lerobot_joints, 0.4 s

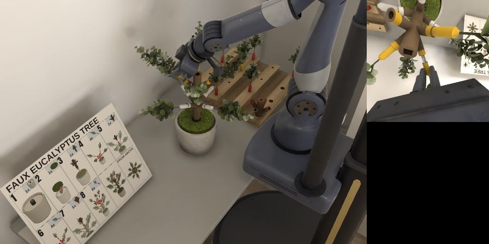R joints -23 6 115 -23 24 15, 451 129 329, 60 8 -80, -39 90 -20, 12. Torso joints 508. Base. Camera -218 965 1173, 43 -56 -71, -80 -60 -1
{"j1.pos": -23.4, "j2.pos": 6.2, "j3.pos": 115.3, "j4.pos": -23.5, "j5.pos": 24.4, "j6.pos": 14.8, "grip.pos": 11, "t1.pos": 508.4, "forward.pos": 0.0, "left.pos": 0.0, "turn_left.pos": 0.0}

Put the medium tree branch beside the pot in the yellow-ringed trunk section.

{"j1.pos": -23.1, "j2.pos": 5.6, "j3.pos": 117.2, "j4.pos": -24.3, "j5.pos": 23.0, "j6.pos": 15.6, "grip.pos": 0, "t1.pos": 508.4, "forward.pos": 0.1, "left.pos": -0.1, "turn_left.pos": 0.0}
